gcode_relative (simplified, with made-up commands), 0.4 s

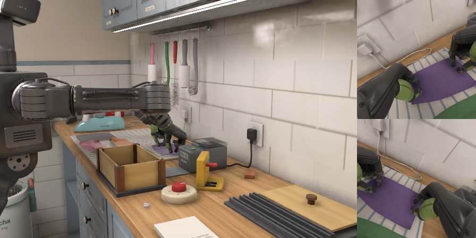R 617 -107 31, 8 26 -96, 96 -27 0, 1, tips 15 35 125, 16 58 125, 6 44 74, -10 40 66, -21 39 60. L 651 19 30, -7 -25 -96, -96 28 0, 0, tips 15 -36 124, 16 -58 126, 6 -44 75, -10 -40 66, -21 -39 60. Base. Camera -303 -1184 406, 65 74 -17, 75 -66 -1

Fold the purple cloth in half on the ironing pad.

T1 G91 G1 X12.4 Y-4.4 Z0.1 A0.0 B0.0 C0.0 S1.1
T2 G91 G1 X9.2 Y-3.6 Z-2.0 A0.0 B0.0 C0.0 S1.2
T2 M100 (thumb) 0.0 0.9 0.0
